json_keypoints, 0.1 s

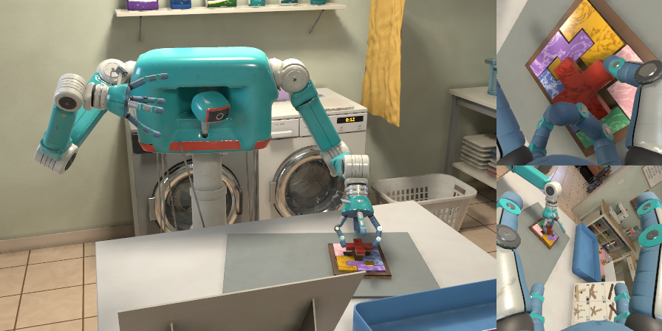R 427 -92 443, -7 98 -19, 99 8 8, 126, tips 0 -73 123, 72 0 123, 0 72 123, -72 0 123. L 449 417 58, 58 -5 -81, -10 -100 -1, 67, tips 0 39 123, 97 0 107, 0 -41 123, 17 0 79. Camera 1769 74 765, -94 3 -34, 4 100 -1
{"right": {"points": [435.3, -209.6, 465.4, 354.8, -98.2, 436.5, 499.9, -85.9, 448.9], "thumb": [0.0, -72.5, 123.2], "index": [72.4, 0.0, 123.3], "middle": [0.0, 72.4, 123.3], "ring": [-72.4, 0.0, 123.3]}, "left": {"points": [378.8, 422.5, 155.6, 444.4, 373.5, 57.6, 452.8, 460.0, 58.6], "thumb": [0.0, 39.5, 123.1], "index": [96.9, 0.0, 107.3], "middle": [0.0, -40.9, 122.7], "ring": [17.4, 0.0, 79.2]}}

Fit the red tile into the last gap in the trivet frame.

{"right": {"points": [435.4, -209.7, 465.3, 355.0, -98.2, 436.4, 500.0, -86.0, 448.9]}, "left": {"points": [378.1, 422.9, 148.1, 444.4, 381.5, 50.2, 451.3, 453.2, 51.1], "thumb": [0.0, 33.4, 122.1], "index": [97.2, 0.0, 107.0], "middle": [0.0, -32.5, 121.7], "ring": [17.4, 0.0, 79.9]}}
